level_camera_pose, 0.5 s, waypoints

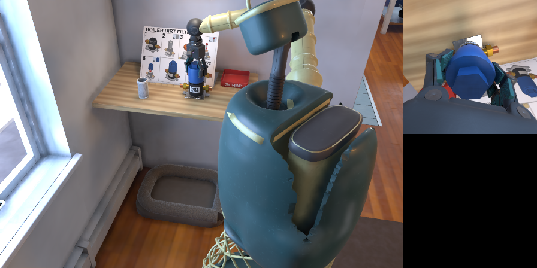R -25 851 1655, 0 100 1, -75 0 66, 78. Base. Camera 987, 0 60 80, 100 0 0
R494713664500600501425500566078 B500500500

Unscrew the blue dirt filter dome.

R494712664500600500406500467068
